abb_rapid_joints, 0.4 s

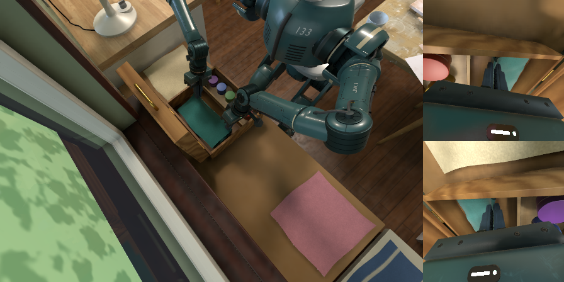R joints 114 47 -126 126 -105 55 -10, 419 -159 44, 31 13 -94, -95 -2 -31, 5. L joints 111 25 -119 120 -104 57 7, 418 47 46, 31 -14 -94, 95 0 31, 5. Torso joints 263. Base. Camera 635 324 829, -14 -33 -93, -77 63 -10
T_ROB_R: MoveAbsJ [114.2,47.3,-125.8,126.4,-104.8,55.1,-10.1], vmax, fine, tool0;
T_ROB_R: g_MoveTo 4.5;
T_ROB_L: MoveAbsJ [110.8,25.4,-119.0,119.5,-103.5,56.7,6.6], vmax, fine, tool0;
T_ROB_L: g_MoveTo 4.5;
Set_torso [262.6];
Set_base [0.0,0.0,0.0];

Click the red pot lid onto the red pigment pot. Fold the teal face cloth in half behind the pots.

T_ROB_R: MoveAbsJ [113.4,47.7,-126.1,127.4,-106.0,54.8,-9.1], vmax, fine, tool0;
T_ROB_R: g_MoveTo 3.9;
T_ROB_L: MoveAbsJ [110.0,25.1,-119.5,120.7,-105.5,56.7,8.7], vmax, fine, tool0;
T_ROB_L: g_MoveTo 4.4;
Set_base [-0.1,-0.1,0.0];
